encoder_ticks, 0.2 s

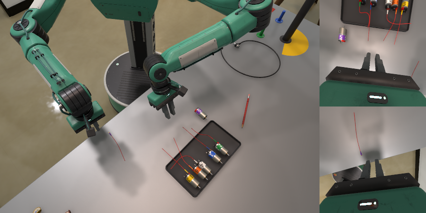R joints 87 4 -82 55 82 -93 3, 733 13 71, 3 1 -100, 73 -69 1, 15. L joints 108 44 -112 104 -101 84 -70, 630 284 83, 24 28 -93, 77 -64 1, 15. Torso joints 510. Camera 1028 307 814, -50 -8 -86, -15 99 0
3041,2099,1115,2676,2983,991,2088,15,3272,2553,775,3234,896,3007,1253,15,510

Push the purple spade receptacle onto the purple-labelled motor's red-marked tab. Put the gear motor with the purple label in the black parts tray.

3036,2078,1118,2668,2981,994,2094,15,3278,2632,769,3259,898,3001,1205,15,509
